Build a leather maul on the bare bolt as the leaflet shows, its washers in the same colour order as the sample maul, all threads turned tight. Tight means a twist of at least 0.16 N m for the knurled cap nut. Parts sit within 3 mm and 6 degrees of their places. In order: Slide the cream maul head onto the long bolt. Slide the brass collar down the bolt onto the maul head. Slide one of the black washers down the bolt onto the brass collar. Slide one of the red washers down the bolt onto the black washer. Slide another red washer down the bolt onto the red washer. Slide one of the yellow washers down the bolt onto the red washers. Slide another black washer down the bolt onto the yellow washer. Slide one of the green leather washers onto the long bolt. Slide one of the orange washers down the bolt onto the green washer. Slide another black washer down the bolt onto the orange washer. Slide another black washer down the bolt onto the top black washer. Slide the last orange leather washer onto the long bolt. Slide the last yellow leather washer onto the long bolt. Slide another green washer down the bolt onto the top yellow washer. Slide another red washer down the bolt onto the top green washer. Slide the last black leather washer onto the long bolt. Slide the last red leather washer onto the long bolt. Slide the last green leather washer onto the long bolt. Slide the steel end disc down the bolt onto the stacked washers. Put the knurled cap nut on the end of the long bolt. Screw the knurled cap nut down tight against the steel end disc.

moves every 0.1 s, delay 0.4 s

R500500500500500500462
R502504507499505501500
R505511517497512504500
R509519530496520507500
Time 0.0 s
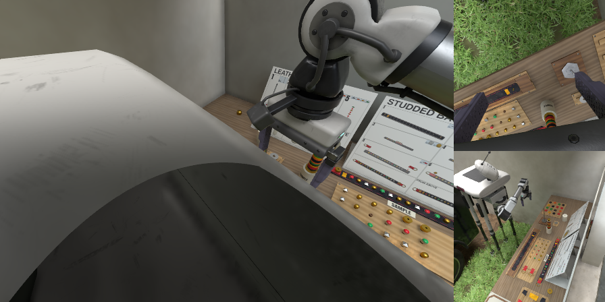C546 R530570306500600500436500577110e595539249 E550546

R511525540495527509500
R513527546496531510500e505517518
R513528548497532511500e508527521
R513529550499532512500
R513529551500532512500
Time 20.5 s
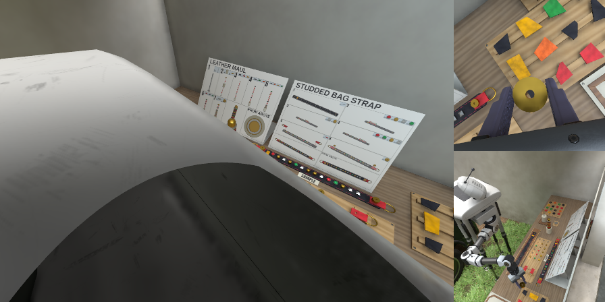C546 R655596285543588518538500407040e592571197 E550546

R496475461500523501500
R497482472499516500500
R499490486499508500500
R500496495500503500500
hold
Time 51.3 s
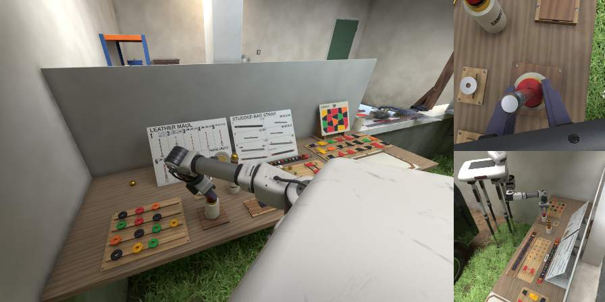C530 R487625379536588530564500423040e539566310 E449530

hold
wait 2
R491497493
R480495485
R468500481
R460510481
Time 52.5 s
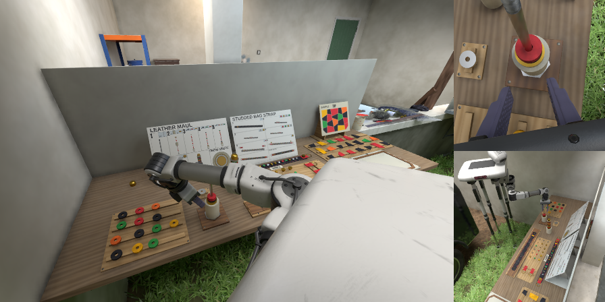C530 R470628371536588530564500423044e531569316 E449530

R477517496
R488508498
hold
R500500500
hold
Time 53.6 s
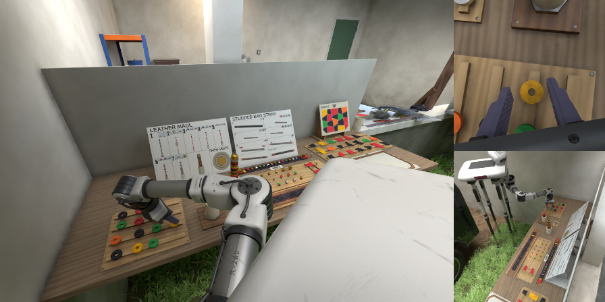C530 R450643367536588530564500423044e515577325 E449530

R499505499500499500483
R500502500
R501501501
hold
hold
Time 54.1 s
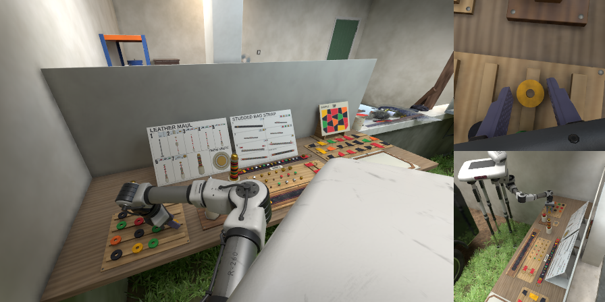C530 R450650367536588530565500424044e514580325 E449530

hold
hold
R500500500500500500495
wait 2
R501486500
R504472501
R513459504
R523454506
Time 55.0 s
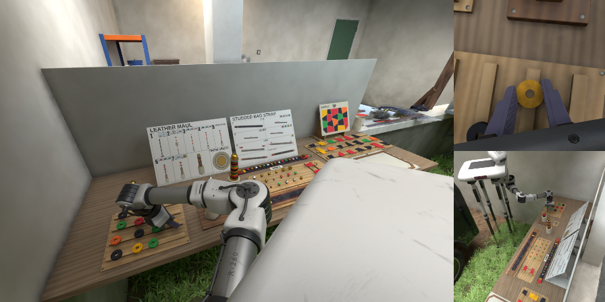C530 R450650368536588530565500424031e514581325 E449530

R530452507
R533453507500501500500
R534453508
R534454509
R533454509e520482483
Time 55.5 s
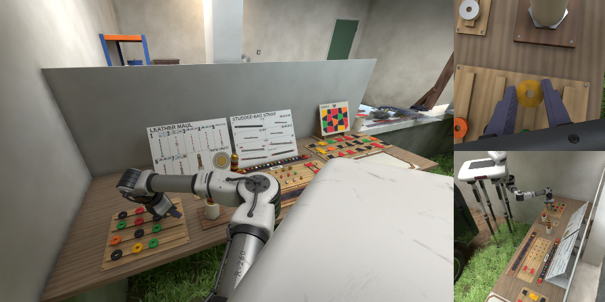C530 R459629370536588530565500424031e522569321 E449530

R532456508
R526465506
R519475505
R509487503
hold
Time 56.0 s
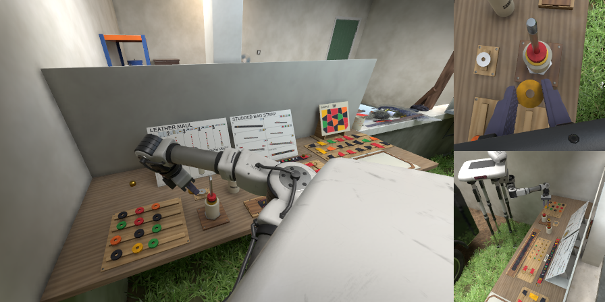C530 R475607373536588530565500424031e534558311 E449530

hold
hold
R500500500
R501500501
R507501505
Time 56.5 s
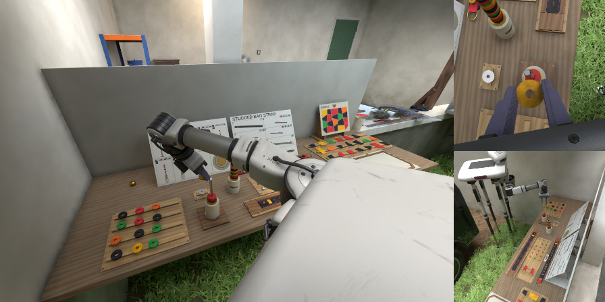C530 R481598375536588530564500424031e536555309 E449530

R512501510
R513502511
R511503509
R507506504
R502510501
R500518500
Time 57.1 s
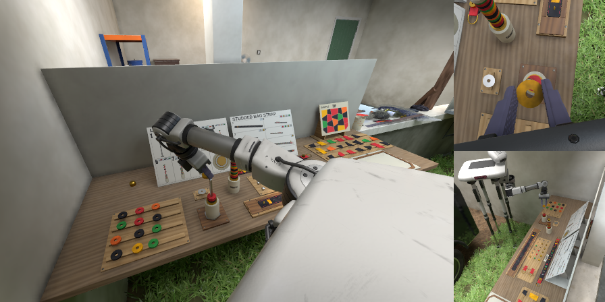C530 R486599379536588530564500424031e537556308 E449530

R499526500
R500535500
R500539500
R500537499
R499529499
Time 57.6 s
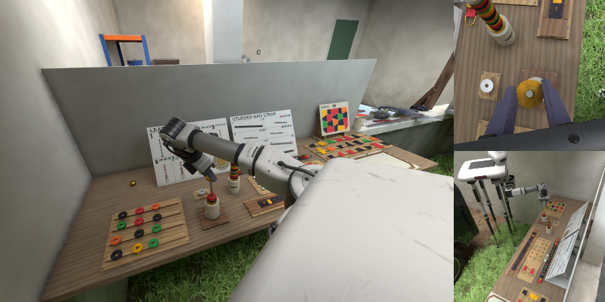C530 R487608379536588530564500423031e539560308 E449530

R500518500
R500509500500500500513
R500504500
hold
R500501500
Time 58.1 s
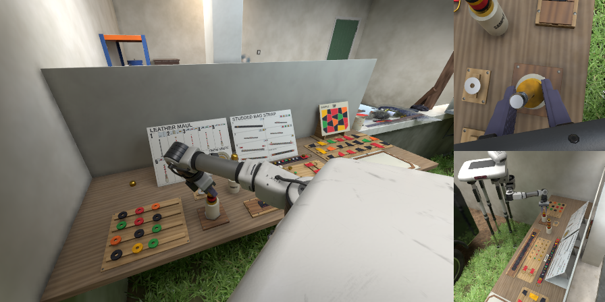C530 R487623379536588530564500423031e540567310 E449530

hold
hold
hold
hold
hold
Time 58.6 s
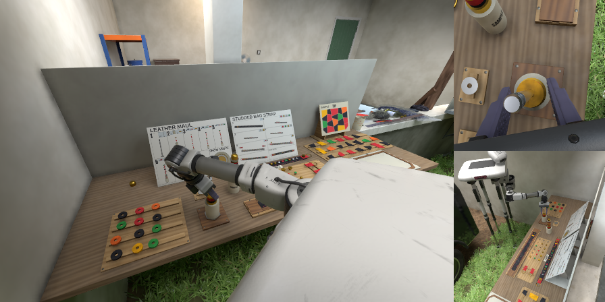C530 R487624379536588530564500423044e540568310 E449530

R492497493
R483495487
R470497484
R462503486
R456511492
R454517497
R454519501
R454520502
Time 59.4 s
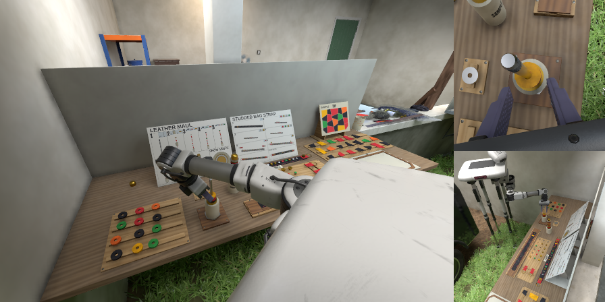C530 R478623374536588530564500423044e534567314 E449530

R454521502
R454521502
R456520502
R458519502
R467515502
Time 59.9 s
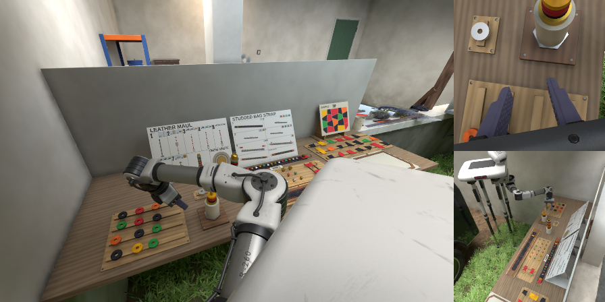C530 R454632373536588530564499423044e514573324 E449530

R477511502
R488505501
hold
hold
hold
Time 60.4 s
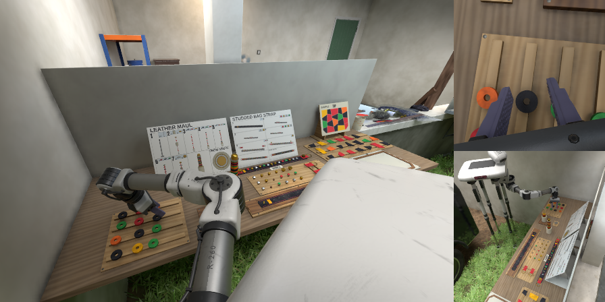C530 R432642375536588530564499423044e496579329 E449530

R501508500
R501516500
R501518500
R500513500
R499508499
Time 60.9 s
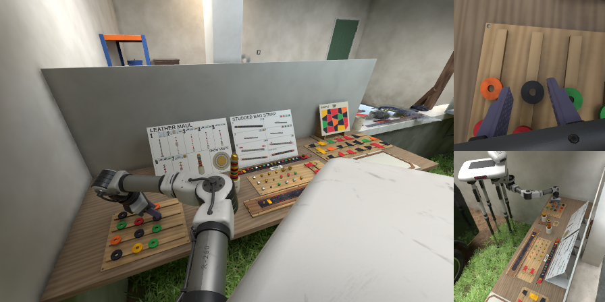C530 R431645375536588530564500423044e495579329 E449530

R498505499500499500482
R500503500
hold
hold
hold
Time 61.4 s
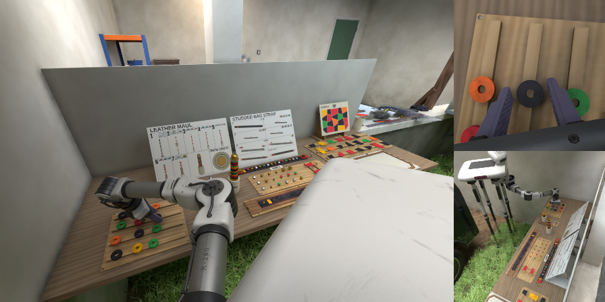C530 R431650374536588530565500424044e495583329 E449530

hold
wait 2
R503487500
R507473500e510489498
R518461500
R530458500
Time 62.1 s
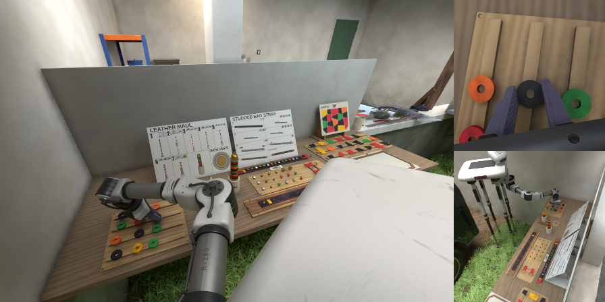C530 R431650375536588531565500424031e495583329 E449530

R539458500e534463489
R542461500e536462485
R544462501
R544464501
R544463501
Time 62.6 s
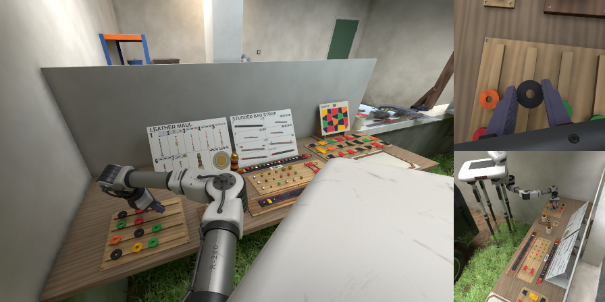C530 R443631374536588531565500424031e507571326 E449530

R544462500500501500500
R543462500
R541465500
R534472501
R524480501
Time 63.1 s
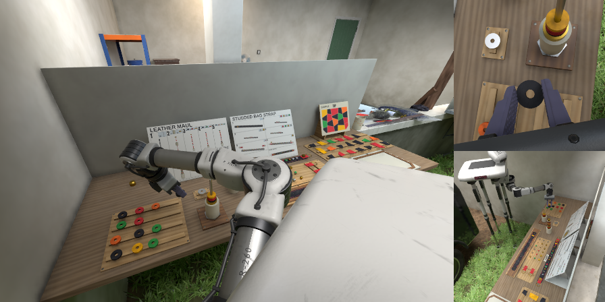C530 R464613375536588531565500424031e526558316 E449530

R512489500
hold
R500500500
hold
R501500501
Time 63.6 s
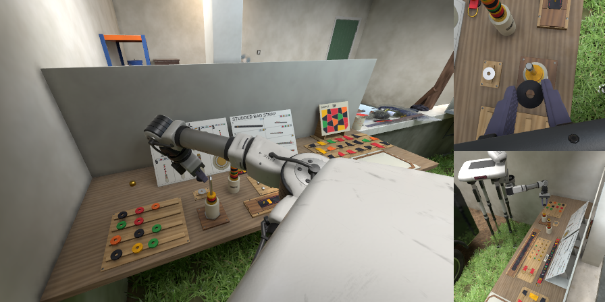C530 R481598375536588530565500424031e536552307 E449530

R507501506
R513501511
R514502512
R511503509
R506506505
R502510502
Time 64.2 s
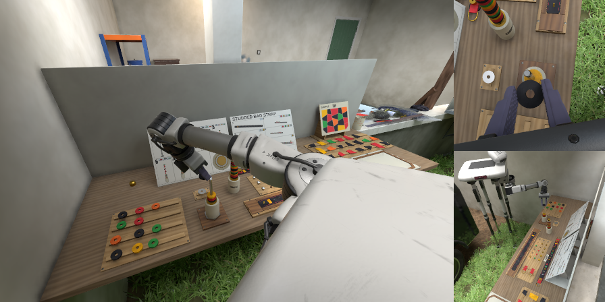C530 R483598376536588530565500424031e537552307 E449530

R500517500
R499524500
R500532500
R500537500
R500534500
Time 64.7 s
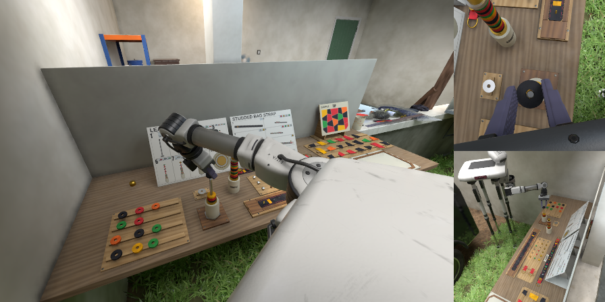C530 R487602380536588530564500424031e538555307 E449530

R499528500
R499517499
R500509499500500500513
R501503500
hold
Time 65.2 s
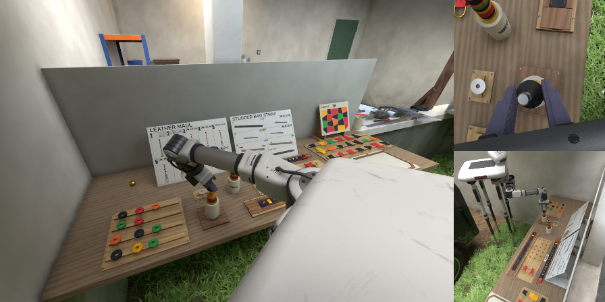C530 R487618380536588530564500424031e539562309 E449530

R500501500
hold
hold
hold
hold
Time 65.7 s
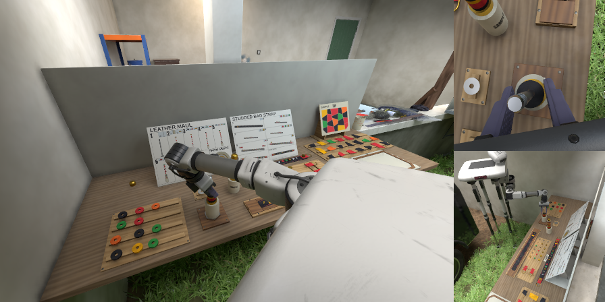C530 R487622380536588530564500423044e539563309 E449530

hold
R490496492
R479494484
R465500479
R456509479
R451518482
R450523485
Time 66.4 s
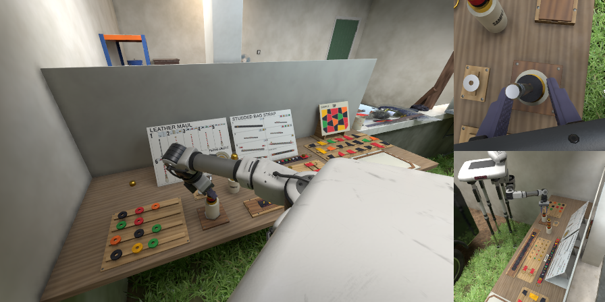C530 R483621376536588530564500424044e538562310 E449530

R450526487e464518522
R450527488
R451526488
R454524488
R462520490
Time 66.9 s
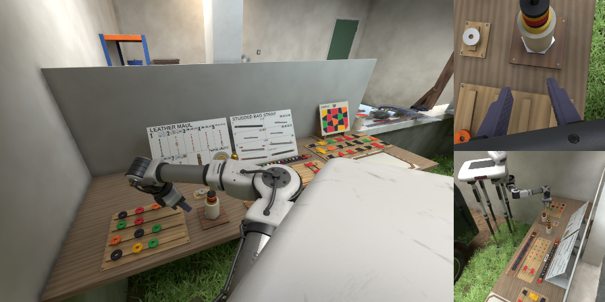C530 R458630367536588530564500423044e522567320 E449530

R473514494
R486508497
hold
R500500500
hold
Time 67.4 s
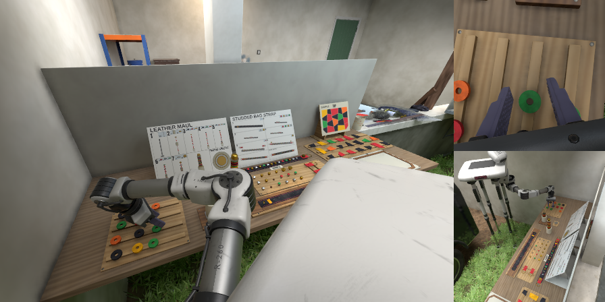C530 R436642362536588530564500423044e503574327 E449530

R500501500
R500508500
R500515500
R500516500
R500513500
R499508499
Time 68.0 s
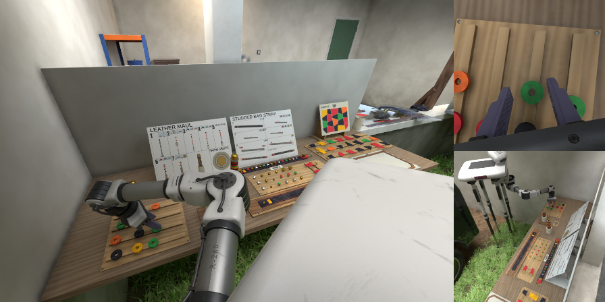C530 R435644362536588530564500423044e502576328 E449530

R498504499500500500483
R499502500
R501501501
hold
hold
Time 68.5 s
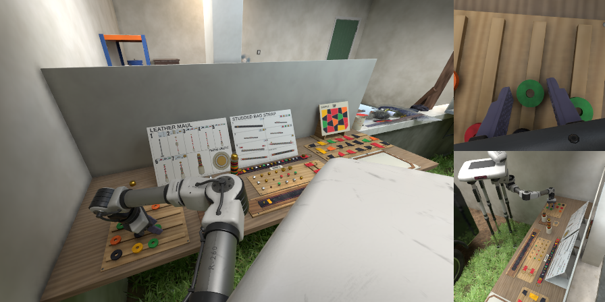C530 R435649362536588530564500423044e501579328 E449530

hold
hold
R500500500500500500495
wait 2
R502487500
R505474501
R516463505
R528459508
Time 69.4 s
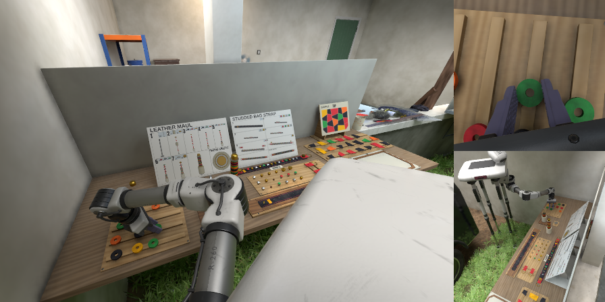C530 R435649362536588530564500423031e501579328 E449530

R536458511
R539461511
R541462512
R541463512
R541463512
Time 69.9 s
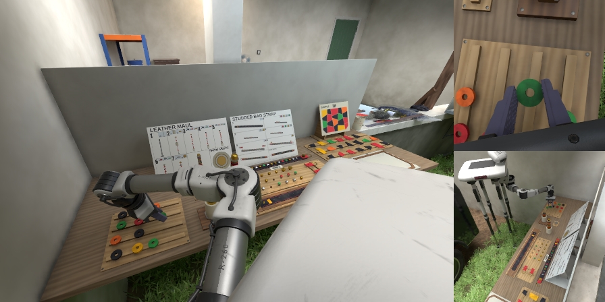C530 R445631365536588530565500424031e511568324 E449530

R540463512e528487482
R540463512e526487481
R539465511
R531471509
R522479506500500500500
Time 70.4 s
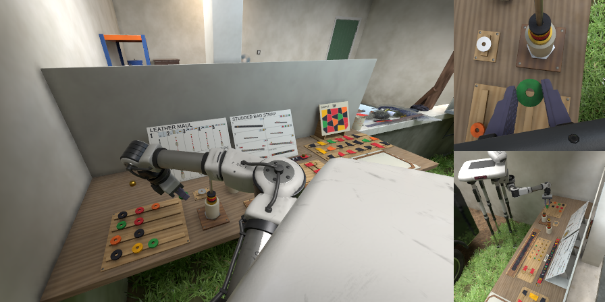C530 R467611371536588530565500424031e528558315 E449530

R511490503
R504497502
R500500501
hold
R501500501
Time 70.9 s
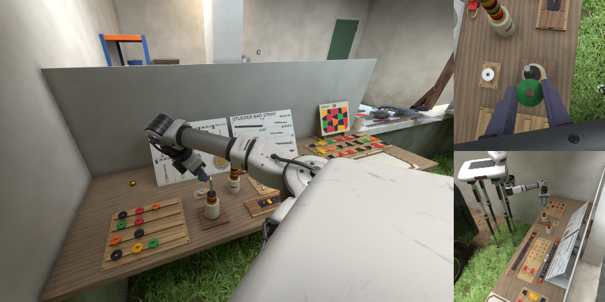C530 R481598375536588530565500424031e536553308 E449530

R506500505
R512501509
R513502510
R510503509
R505505505
R502510501
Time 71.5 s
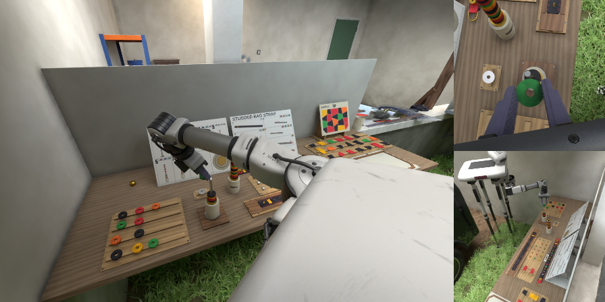C530 R484598377536588530565500424031e537554307 E449530

R500517500
R500523500
R500530500
R500534499
R499532499
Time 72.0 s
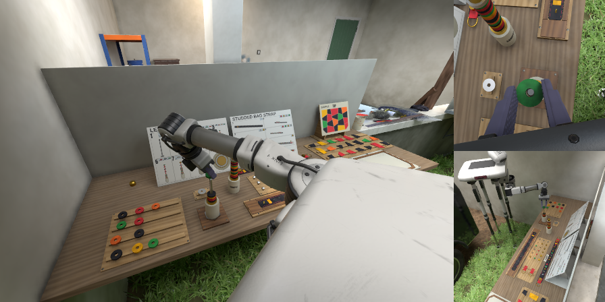C530 R487602379536588530565500424031e538556308 E449530

R500525500
R500516500
R500508500500500500513
R500503500
R500502500
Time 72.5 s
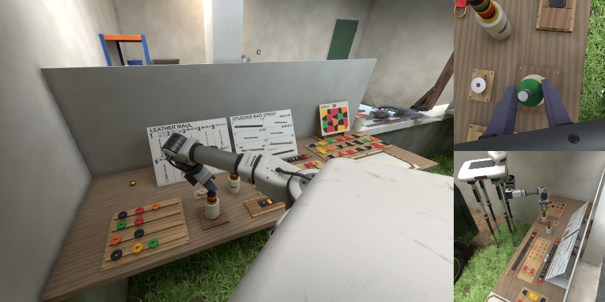C530 R487617379536588530564500424031e539563309 E449530

hold
hold
hold
hold
hold
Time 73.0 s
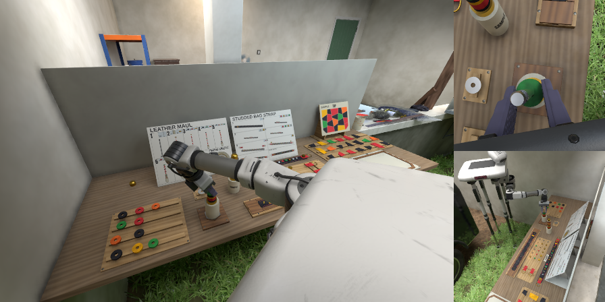C530 R487621379536588530564500424036e539564310 E449530

R490497492
R479495485
R466498487
R457505494
R452514504
R450520511
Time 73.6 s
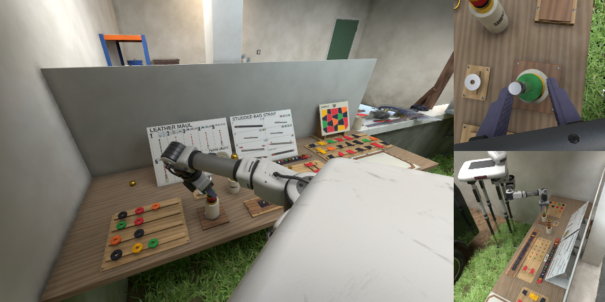C530 R482620376536588530564500424044e538563310 E449530

R450523515
R451523516
R451523516
R451522516
R451522516
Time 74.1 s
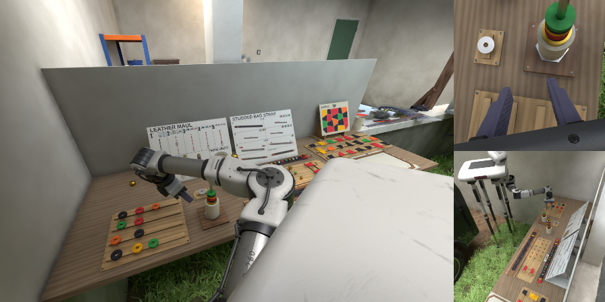C530 R455628379536588530564499423044e518567322 E449530

R453521515
R462518512
R473512509
R487506505
R496502502
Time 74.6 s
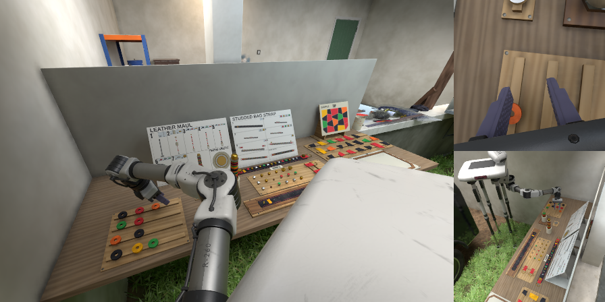C530 R432639387536588529564499423044e491576329 E449530

hold
hold
R500508500
R500516500
R500517500
R500512500
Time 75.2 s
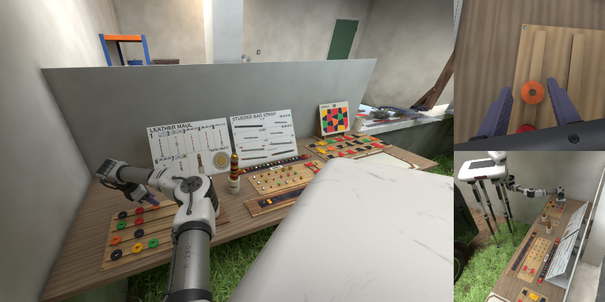C530 R425642389536588530564500423044e483579329 E449530

R500507499
R499505499500500500482
R500503500
R501501501
hold
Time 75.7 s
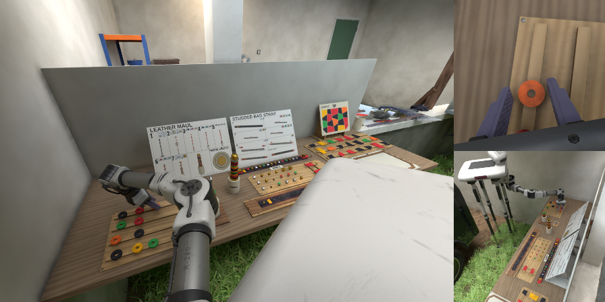C530 R425649389536588530564500423044e483583329 E449530

hold
R500500500
hold
hold
hold
